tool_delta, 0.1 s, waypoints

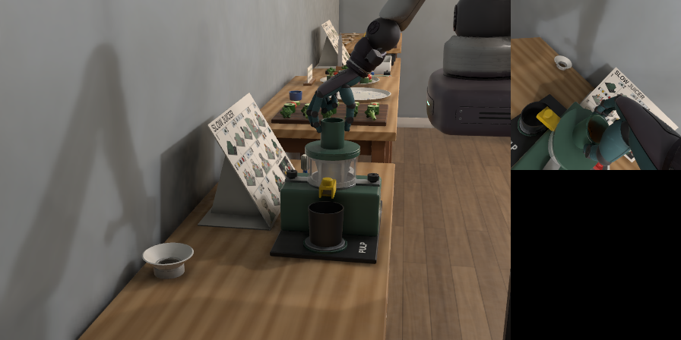R 172 343 1396, 1 100 -1, -100 1 8, 48, tips 14 15 124, 24 78 125, 6 78 125, -10 43 56, -22 42 51. Base. Camera 603, -1 30 95, 100 3 0

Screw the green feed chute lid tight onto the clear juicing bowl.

R500500501500500540486t502529493i498484497m500485496r500500500l500500500 B500500500
